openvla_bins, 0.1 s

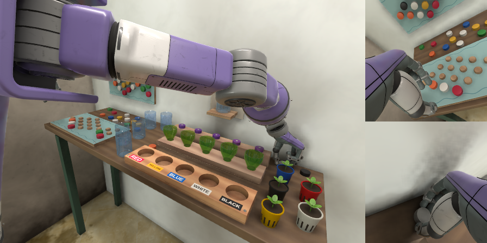R 370 149 686, -4 93 36, 100 3 3, 29, tips 16 25 124, 23 68 125, 6 68 125, -10 40 66. L -576 -103 815, -4 93 36, -33 33 -88, 33, tips 15 -23 124, 24 -70 125, 6 -71 126, -10 -41 65. Base. Camera 1189, 4 -93 -36

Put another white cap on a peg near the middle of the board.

128 128 128 128 128 128 62 128 128 127 128 128 128 128 128 127 128 128 128 128 128 128 128 128 128 87 128 128 128 128 128 128 128 128 128 128 128 128 128 128 128
